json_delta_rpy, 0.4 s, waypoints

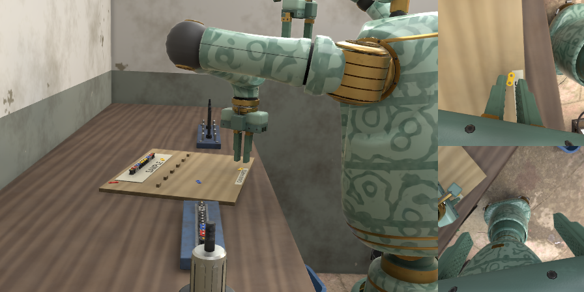R 394 -118 1172, 0 0 -100, 0 -100 0, 110. L 421 80 891, 1 0 -100, -99 -13 -1, 15. Camera -229 1091 1205, 57 -79 -23, -81 -59 5

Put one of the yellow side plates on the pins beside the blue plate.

{"right": {"position": {"x": 0.1, "y": 0.1, "z": -0.1}}, "left": {"position": {"x": 0.4, "y": 0.4, "z": -21.0}}}
